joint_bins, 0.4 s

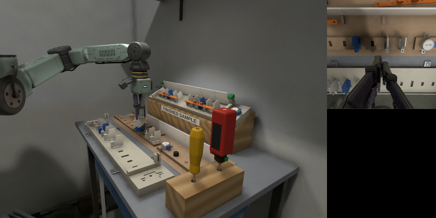R joints -54 104 81 113 74 93 124, 666 -34 112, 1 0 -100, -8 -100 0, 2. Torso joints 619. Base. Camera 276 -690 339, 59 76 -26, 79 -61 1

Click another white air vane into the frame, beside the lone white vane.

130 135 119 175 116 116 78 0 128 128 128 128
